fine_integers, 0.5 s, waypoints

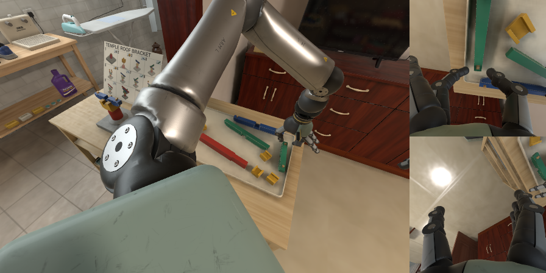R 591 -12 294, 0 0 -100, 0 100 0, 126, tips 0 -75 145, 23 74 147, 0 74 147, -23 74 147. L 589 325 78, 16 9 -98, -67 74 -4, 32, tips 0 26 145, 23 -103 129, 0 -24 146, -23 -101 131. Base. Head 65 48. Camera 89 73 599, 28 60 -75, 91 -42 0
59108,-1221,29367,1,-31401,41,12610,0,-7532,14509,2303,7364,14674,0,7364,14674,-2303,7364,14674,58936,32484,7833,-10672,27591,344,3241,0,2597,14453,2303,-10253,12912,0,-2415,14639,-2303,-10094,13072,0,0,0,11323,8379

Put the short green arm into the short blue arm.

59109,-1179,29395,11,-31415,19,12610,0,-7528,14510,2303,7360,14675,0,7360,14675,-2303,7360,14675,59214,32133,7633,-10660,27550,307,3249,0,2543,14442,2303,-10257,12962,0,-2340,14627,-2303,-10267,12909,76,-27,-5,11316,8379
